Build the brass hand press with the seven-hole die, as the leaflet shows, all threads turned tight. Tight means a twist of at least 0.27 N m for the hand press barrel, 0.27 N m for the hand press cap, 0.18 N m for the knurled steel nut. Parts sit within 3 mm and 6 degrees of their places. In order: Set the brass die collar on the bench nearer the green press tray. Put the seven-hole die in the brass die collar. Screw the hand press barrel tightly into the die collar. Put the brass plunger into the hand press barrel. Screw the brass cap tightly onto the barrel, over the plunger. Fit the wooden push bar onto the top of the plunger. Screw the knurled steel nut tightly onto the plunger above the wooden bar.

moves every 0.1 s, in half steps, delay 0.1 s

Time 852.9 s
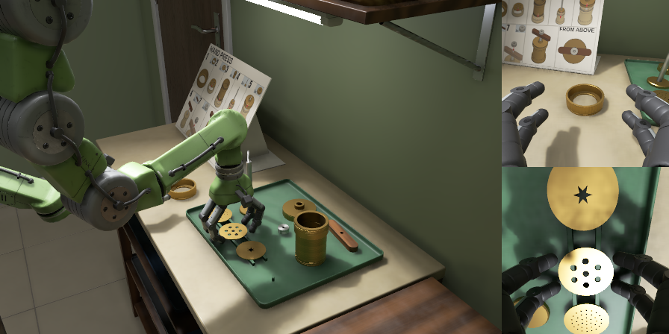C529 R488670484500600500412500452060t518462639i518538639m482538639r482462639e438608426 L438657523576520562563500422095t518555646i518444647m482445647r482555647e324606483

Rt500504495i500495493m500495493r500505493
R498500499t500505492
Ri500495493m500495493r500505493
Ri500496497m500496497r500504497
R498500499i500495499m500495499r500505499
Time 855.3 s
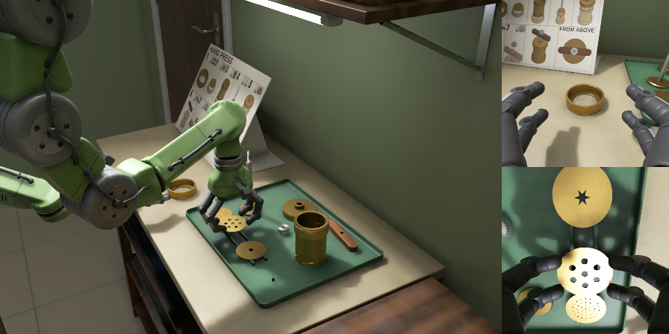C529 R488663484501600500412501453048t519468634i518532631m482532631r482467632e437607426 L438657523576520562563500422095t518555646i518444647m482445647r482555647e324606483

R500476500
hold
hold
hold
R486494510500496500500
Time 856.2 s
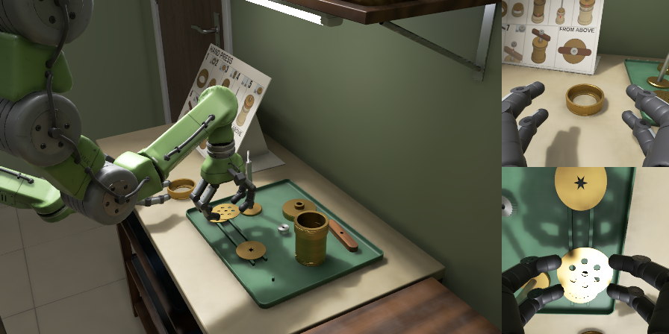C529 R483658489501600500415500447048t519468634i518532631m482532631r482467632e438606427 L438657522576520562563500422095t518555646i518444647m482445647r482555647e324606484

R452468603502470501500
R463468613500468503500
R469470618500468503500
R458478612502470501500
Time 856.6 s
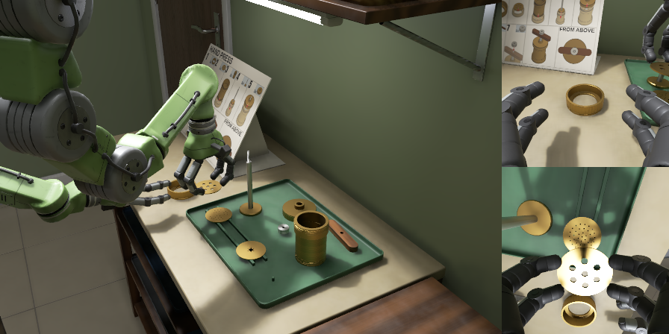C529 R472651512500600499430500428048t519468634i518532631m482532631r482467632e442601445 L438657523576520562563500422095t518555646i518444647m482445647r482555647e324606484

R445488600502470501500
R435500576502472501500
R432508552503478500500
R445510530503484500500
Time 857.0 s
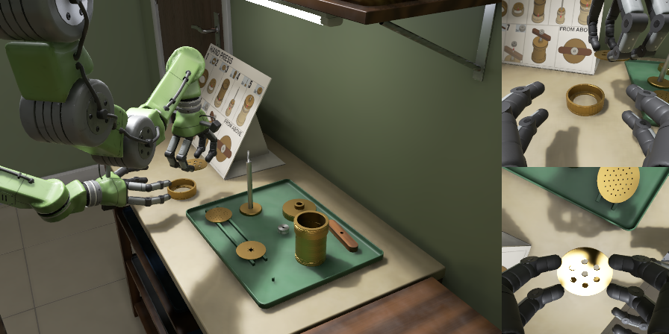C529 R460650531500600499447499415048t519468634i518532631m482532631r482467632e441597458 L438657523576520562563500422095t518555646i518444647m482445647r482555647e324606484

R463508515502488501500
R482504505
hold
hold
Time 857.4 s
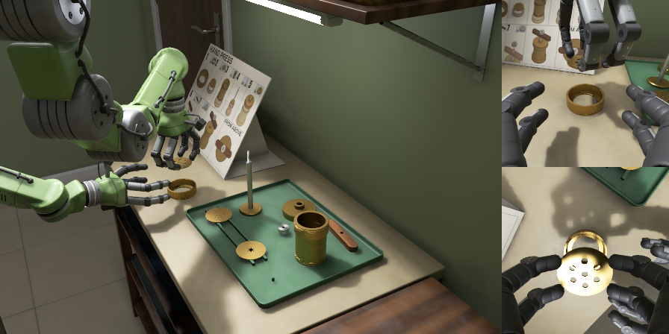C529 R453651535500600500452500412048t519468634i518532631m482532631r482467632e439597460 L438657523576520562563500422095t518555646i518444647m482445647r482555647e324606484

hold
R500514497
R500532497
R500542497
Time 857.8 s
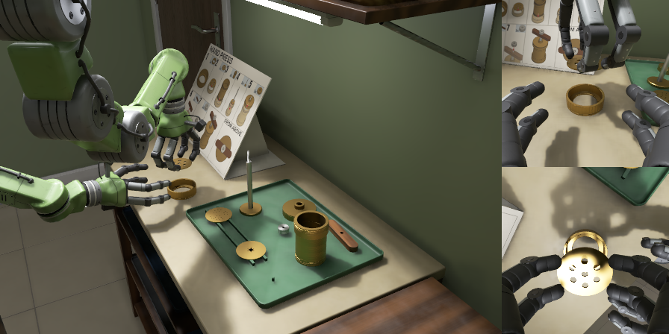C529 R453654535500600500452499412048t519468634i518532631m482532631r482467632e439598459 L438657523576520562563500422095t518555646i518444647m482445647r482555647e324606484

R500542497
R500536497
R500532497
R500524497
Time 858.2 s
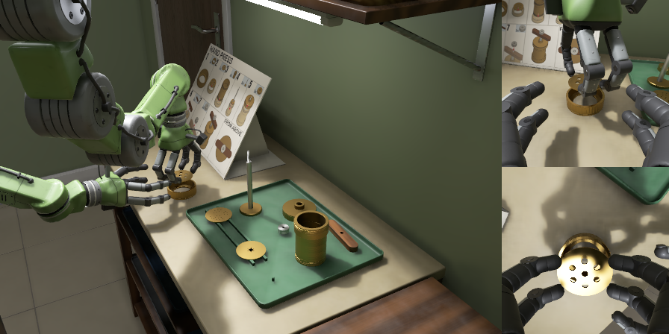C529 R453662534500600499452499412048t519468634i518532631m482532631r482467632e439599459 L438657523576520562563500422095t518555646i518444647m482445647r482555647e324606484

R501518498
R500514500
R500512500
R500506497
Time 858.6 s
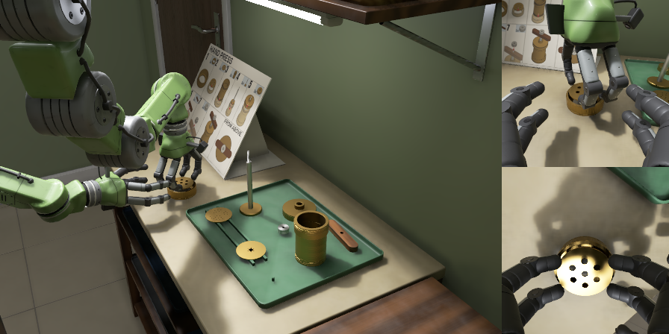C529 R453666535500600500452499412048t519468634i518532631m482532631r482467632e439600459 L438657523576520562563500422095t518555646i518444647m482445647r482555647e324606484

hold
hold
R500500497
Rt500507498i500490497m500490497r500512496
Rt500502499i500496499m500496499r500504499
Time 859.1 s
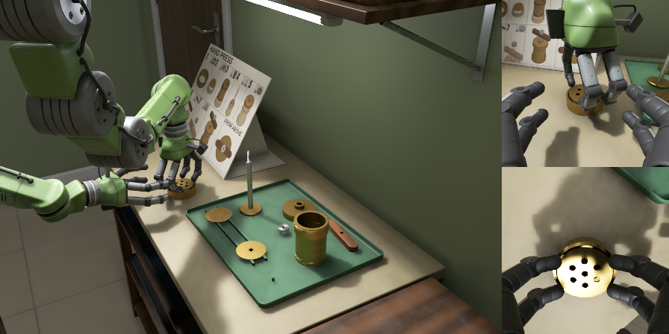C529 R453667534500600500452500412048t519468634i518532631m482532631r482467632e439600459 L438657523576520562563500422095t518555646i518444647m482445647r482555647e324606484

Rt500499501i500500501m500500501r500500501
Rt500499502i500501502m500501502r500498502
Rt500497504i500502504m500502504r500497504
R500498497t500497503i500503503m500503503
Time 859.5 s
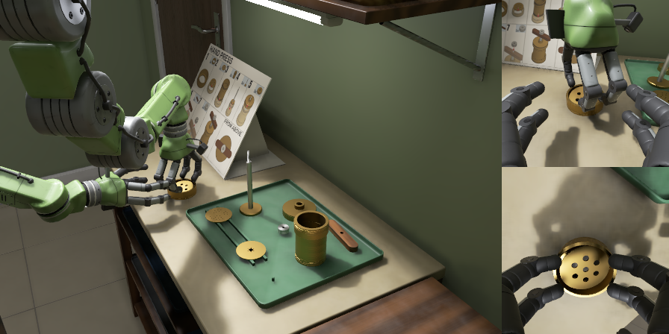C529 R453667534500600500452500412049t519468635i518533633m482533633r482466634e439600459 L438657523576520562563500422095t518555646i518444647m482445647r482555647e324606484

R500498497500500500500i500502502m500502502
R501496498
R500494500t500497501
R500480500
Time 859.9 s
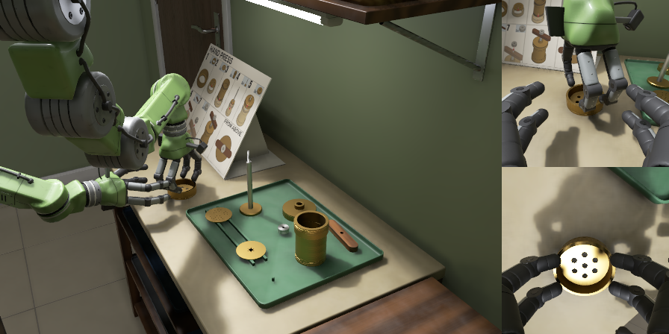C529 R453666534500600500452500412053t519465637i518535635m482535635r482464636e439600459 L438657523576520562563500422095t518555646i518444647m482445647r482555647e324606483

R500462500t500498501m500500501
R500442497t500499500m500501501
R498432496t500500499i500501500
R500438497
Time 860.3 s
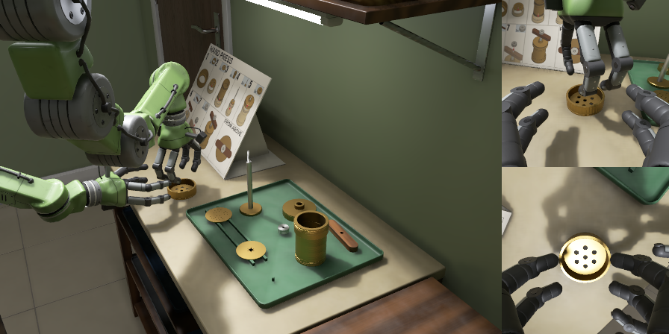C529 R453656534500600500452500412055t519464637i518535635m482535636r482464636e439598458 L438657523576520562563500422095t518555646i518444647m482445647r482555647e324606484

R501456498
R501476498i500501501
hold
hold
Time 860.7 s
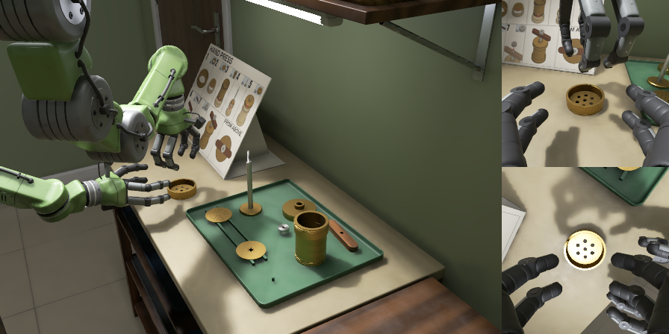C529 R453650534500600500452500412056t519464636i518536636m482535636r482464636e439597459 L438657523576520562563500422095t518555646i518444647m482445647r482555647e324606483

hold
R498488499
R498478499
R500474497
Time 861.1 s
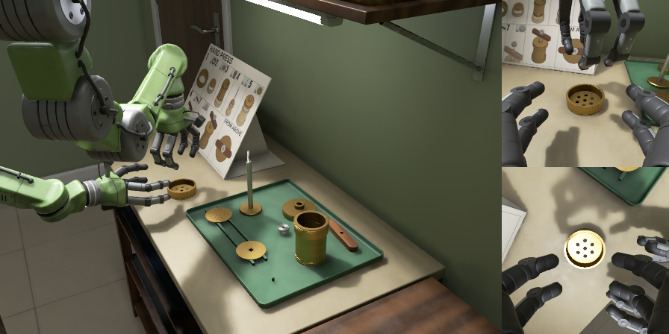C529 R453647535500600500452500412056t519464636i518536636m482535636r482464636e439596460 L438657523576520562563500422095t518555646i518444647m482445647r482555647e324606484

R500478497
R501486498
hold
hold
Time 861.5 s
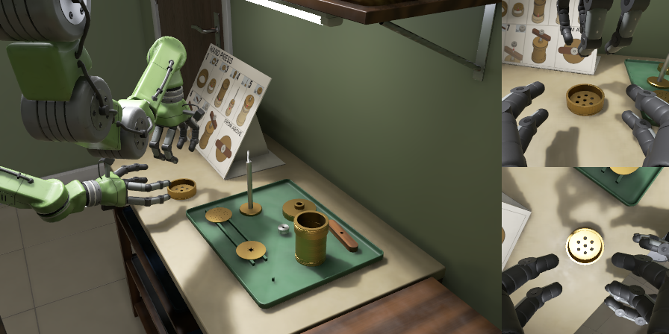C529 R453645535500600500452500412056t519464636i518536636m482535636r482464636e439595460 L438657523576520562563500422095t518555646i518444647m482445647r482555647e324606484

hold
Rt500498501i500501501m500502501r500498501
Rt500489507i500510507m500511507r500490507
Rt500477511i500524511m500524511r500476511
Rt500469509i500528510m500528510r500472510
Rt500473503i500523504m500523504r500476504
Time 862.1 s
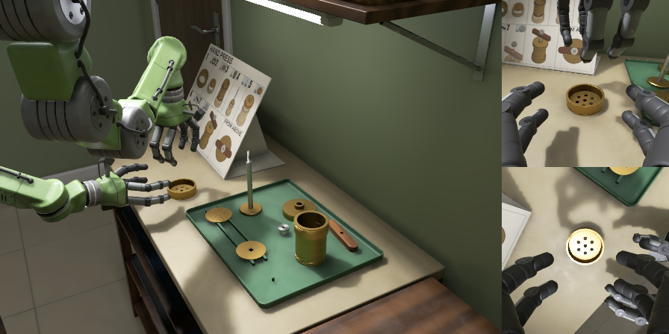C529 R453645535500600500452500412090t519447646i518553646m482553645r482447645e439595460 L438657523576520562563500422095t518555646i518444647m482445647r482555647e324606484

Ri500516500m500516500r500484500
Ri500508499
hold
hold
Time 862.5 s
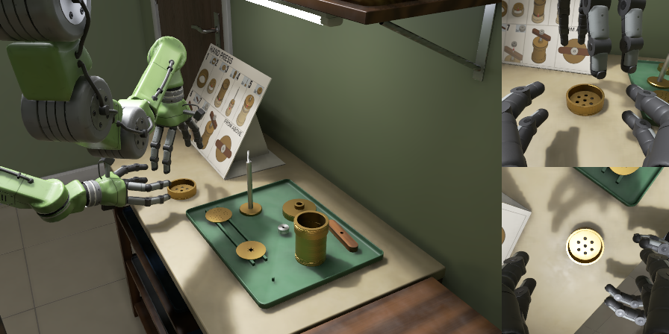C529 R453645535500600500452500412126t519426646i518574647m482574647r482426646e439595460 L438657523576520562563500422095t518555646i518444647m482445647r482555647e324606484

hold
R513492482t500509500i500495500m500494500r500506500
R526484462t500513500i500489500m500489500r500512500
R545478436t500512500i500489500m500489500r500512500
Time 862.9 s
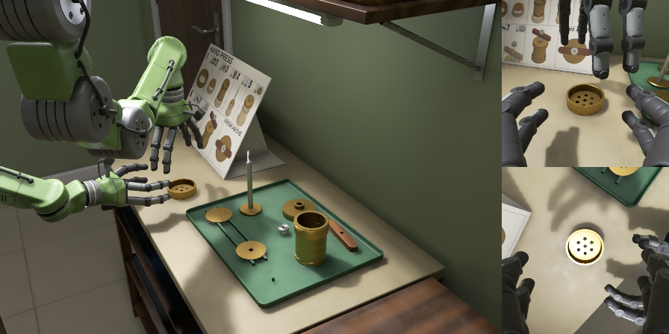C529 R454644534500600500452500412126t519428647i518573647m482573647r482427647e439595459 L438657523576520562563500422095t518555646i518444647m482445647r482555647e324606484

R558478414500498500500t500508500i500490499m500489499r500511500
R569482394t500506500i500490499m500489499r500512500
R574488383t500505500i500489500m500489500r500512500
R577492378498498499500t500505500i500488500m500488500r500512500
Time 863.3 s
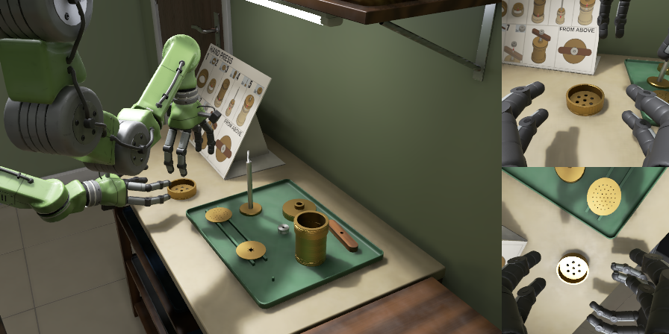C529 R467640514500600501453501412098t519443647i518556647m482556646r482445647e441598442 L438657523576520561563500422095t518555646i518444647m482445647r482555647e324606484

R581494381t500506500i500495500m500494500r500505500
R589496386t500507500i500495500m500495500r500505500
R598498395497498500500t500508500i500496500m500497500
R610496406t500499500i500495500m500495500r500505500
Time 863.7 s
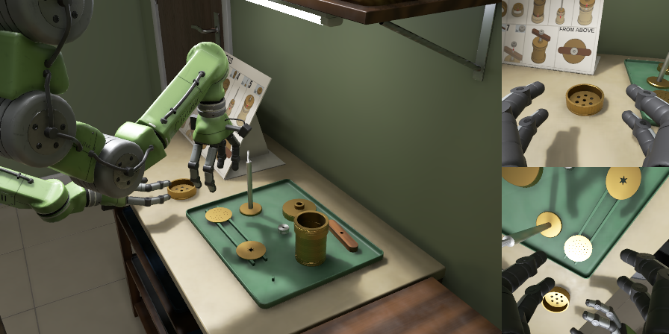C529 R483639493500600501454501411084t519449647i518549647m482548646r482453647e440598432 L438657522576520562563500422095t518555646i518444647m482445647r482555647e324606483

R616494415498498499500t500503500i500487499m500487499r500512499
R619492420t500502500i500499500m500499500r500501500
R621488424t500505500i500497500m500497500r500502500
R611490431i500505500m500506500r500494500
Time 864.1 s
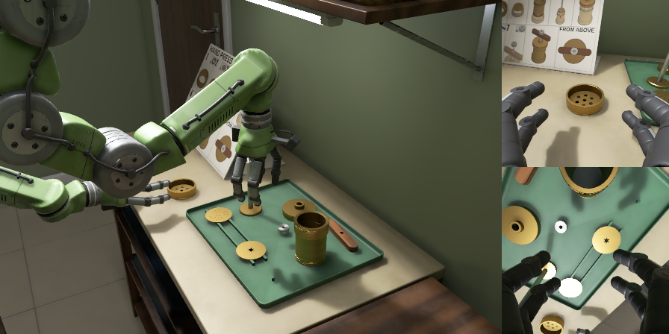C529 R509637473499600501455500411071t519454647i518541646m482540646r482460646e450594431 L438657523576520562563500422095t518555646i518444647m482445647r482555647e324606483

R596494440500498497500m500504500
R566508458i500503500
R539516476
R515514489
